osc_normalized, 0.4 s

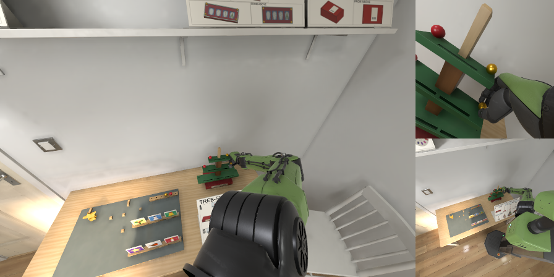R 265 -714 168, 14 -15 -98, 62 -76 20, 12, tips 15 35 124, 25 61 125, 7 61 126, -10 44 56. Base. Head -60 39. Camera 91 -72 903, 39 -68 -62, -87 -50 0

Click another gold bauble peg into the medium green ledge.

[0.018, -0.009, 0.043, -0.018, 0.031, 0.012, 1.00, -0.005, -0.032, 0.015, -0.002, 0.008, 0.008, -0.004, 0.008, 0.006, 0.000, 0.000, 0.000, 0.000, 0.000, 0.000, 0.000, 0.000]
